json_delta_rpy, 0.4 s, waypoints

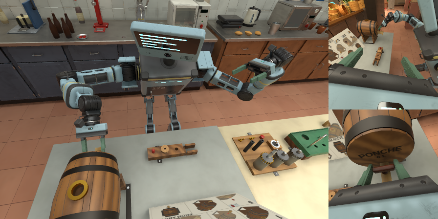R 620 -391 198, 75 1 -67, 2 -100 1, 57. L 419 304 401, 19 -93 -32, -96 -11 -26, 110. Base. Camera 959 -191 793, -67 15 -72, 17 98 5

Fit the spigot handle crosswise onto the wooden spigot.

{"right": {"position": {"x": -1.1, "y": -1.1, "z": -20.2}, "rotation": {"roll": -0.3, "pitch": 0.6, "yaw": 0.5}, "grip": 0.43}, "left": {"position": {"x": 0.1, "y": 0.1, "z": -0.1}}}
